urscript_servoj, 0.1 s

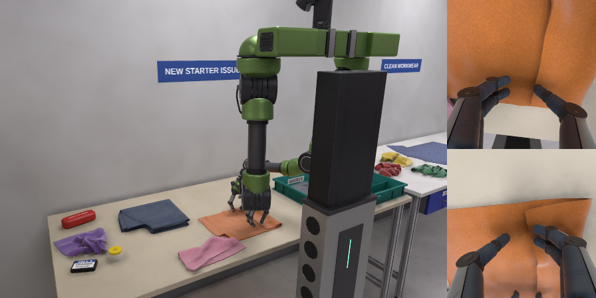R joints -20 13 67 43 -69 97, 504 12 33, 0 5 -100, 1 -100 -5, 37, tips 0 -27 145, 12 27 146, -12 27 147. L joints -30 -12 96 34 -67 111, 336 12 34, 0 5 -100, 0 -100 -5, 37, tips 0 28 146, 12 -26 147, -12 -26 147. Torso joints 788. Base. Camera -802 878 815, 83 -49 -28, -51 -86 0
servoj([-0.3438, 0.2223, 1.1663, 0.7520, -1.2074, 1.6944]) # right
rq_move(180) # right
set_thumb([0.000, -0.027, 0.145]) # right
set_index([0.012, 0.027, 0.146]) # right
set_middle([-0.012, 0.027, 0.147]) # right
servoj([-0.5319, -0.2132, 1.6745, 0.6019, -1.1636, 1.9417]) # left
rq_move(181) # left
set_thumb([0.000, 0.028, 0.146]) # left
set_index([0.012, -0.026, 0.147]) # left
set_middle([-0.012, -0.026, 0.147]) # left
set_torso([0.788])
set_base([0.000, 0.000, 0.0000])

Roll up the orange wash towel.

servoj([-0.2987, 0.1853, 1.2777, 0.7281, -1.2951, 1.7172]) # right
rq_move(154) # right
set_thumb([0.000, -0.036, 0.145]) # right
set_index([0.012, 0.034, 0.146]) # right
set_middle([-0.012, 0.035, 0.147]) # right
servoj([-0.5932, -0.1919, 1.7123, 0.5841, -1.1747, 2.0290]) # left
rq_move(155) # left
set_thumb([0.000, 0.036, 0.146]) # left
set_index([0.012, -0.034, 0.147]) # left
set_middle([-0.012, -0.034, 0.147]) # left
